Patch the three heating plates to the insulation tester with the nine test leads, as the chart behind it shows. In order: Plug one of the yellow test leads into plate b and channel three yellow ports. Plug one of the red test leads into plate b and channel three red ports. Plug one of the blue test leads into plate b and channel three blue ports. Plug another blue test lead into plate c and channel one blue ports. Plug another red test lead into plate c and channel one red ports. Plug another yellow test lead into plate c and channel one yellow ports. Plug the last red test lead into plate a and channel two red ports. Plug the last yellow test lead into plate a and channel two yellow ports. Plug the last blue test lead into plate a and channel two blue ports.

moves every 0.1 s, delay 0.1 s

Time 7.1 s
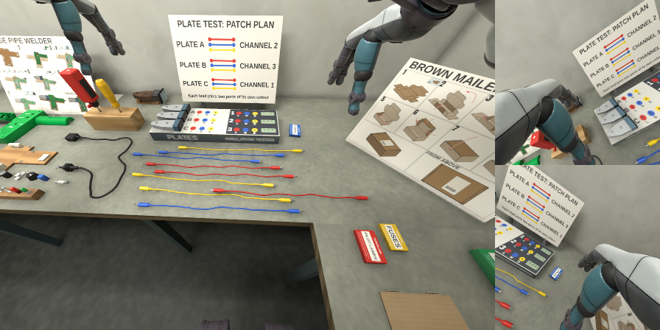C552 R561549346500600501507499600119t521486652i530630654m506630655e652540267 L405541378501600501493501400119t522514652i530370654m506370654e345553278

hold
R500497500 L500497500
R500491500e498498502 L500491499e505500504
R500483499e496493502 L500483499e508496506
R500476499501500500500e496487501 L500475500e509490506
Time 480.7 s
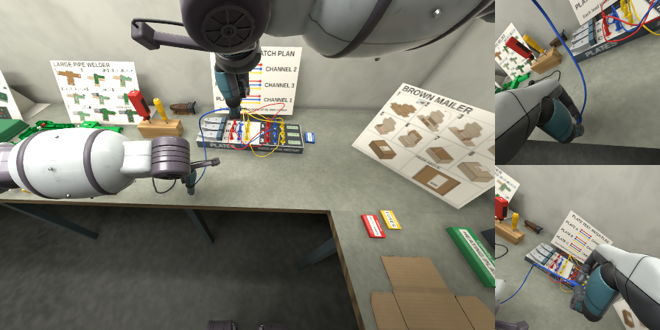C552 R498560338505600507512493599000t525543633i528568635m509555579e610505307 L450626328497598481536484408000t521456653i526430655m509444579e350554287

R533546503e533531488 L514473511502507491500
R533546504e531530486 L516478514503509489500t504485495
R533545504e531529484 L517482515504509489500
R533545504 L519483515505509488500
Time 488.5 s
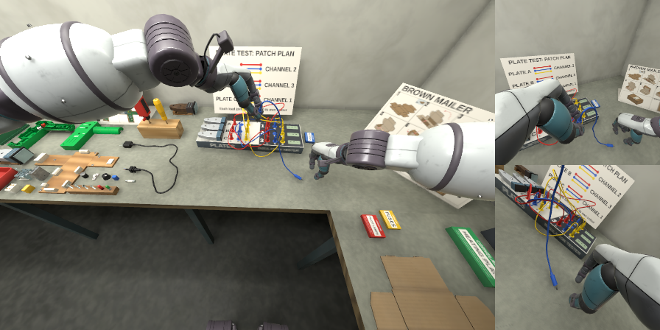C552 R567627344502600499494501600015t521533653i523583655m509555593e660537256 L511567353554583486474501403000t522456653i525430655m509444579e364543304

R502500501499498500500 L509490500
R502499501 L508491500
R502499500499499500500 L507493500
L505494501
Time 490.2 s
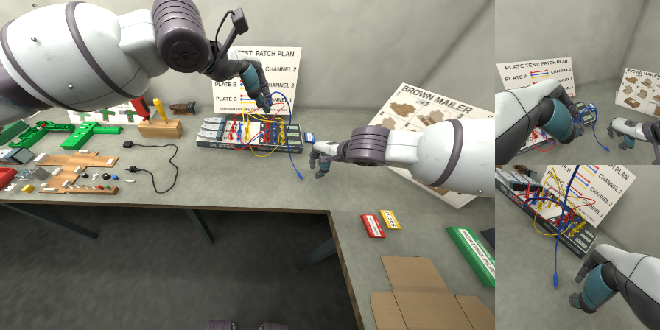C552 R567627345502600496499504600015t521534653i523582655m509555593e658538260 L515562353554583487474501403000t522456653i525430655m509444579e368541308

R489505500496518496500
R489504501496518496500
R490505500496518496500 L500499500
R490505500496517497500
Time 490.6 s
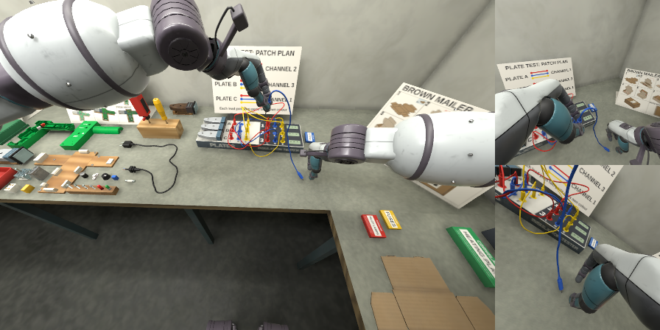C552 R563629345503599489524510597015t521534653i523583655m509555593e651537272 L515561353554583487474501403000t522456653i525430655m509444579e368541308

R490506501497516497500 L500498500
R489507502497514497500
R487508503498509498500e480502524
R486508505499505498500 L500499500
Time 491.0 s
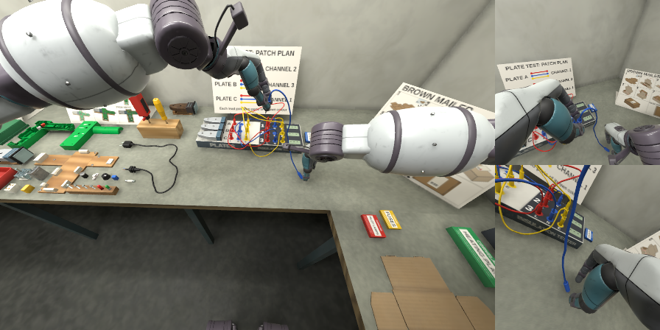C552 R558632345503599484545513588015t521534653i523583655m509555593e644539282 L515561353554583487474501403000t522456653i525430655m509444579e368541308

R490506504
R496503501
hold
hold
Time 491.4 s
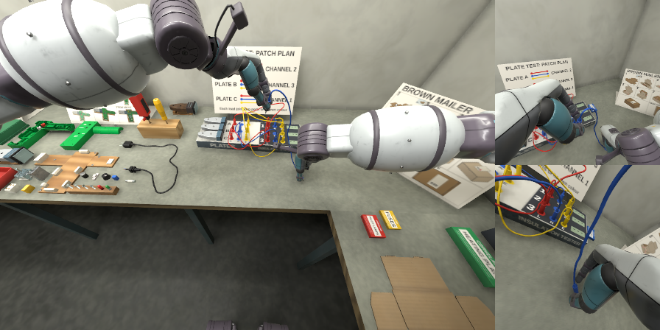C552 R555634346504599484547513588015t521534653i523583655m509555593e641540286 L515561353554583487474501403000t522456653i525430655m509444579e368541308

hold
hold
hold
hold
hold
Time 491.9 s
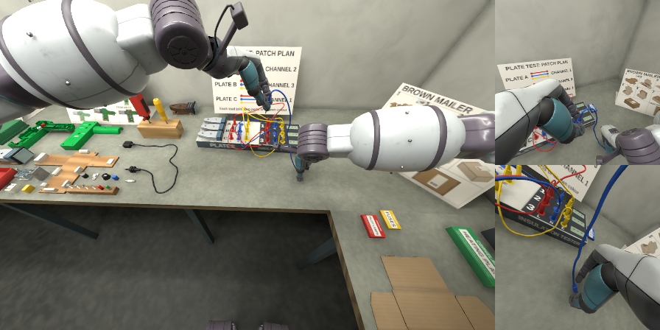C552 R555634346504599484546513588015t521534653i523583655m509555593e641540286 L515561353554583487474501403000t522456653i525430655m509444579e368541308

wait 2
R498501500t500504500i500498500
R497501500t500505500i500496500
Rt500505500i500496500
Rt500505500i501496500
